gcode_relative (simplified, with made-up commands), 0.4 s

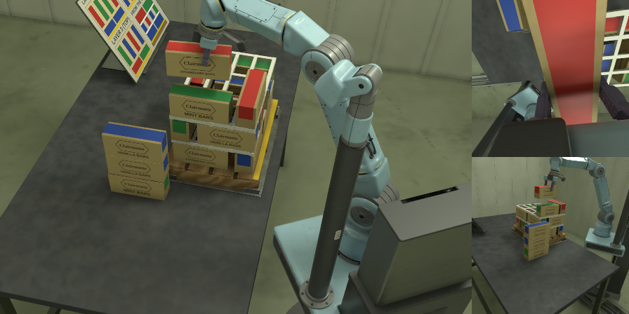R 488 322 1163, 6 15 -99, 91 -42 -1, 57. Base. Camera -735 663 2072, 66 -24 -71, -31 -95 3

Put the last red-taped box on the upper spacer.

G91 G1 X80.2 Y-45.3 Z-12.2 A-0.2 B-0.3 C-2.7 S47.5
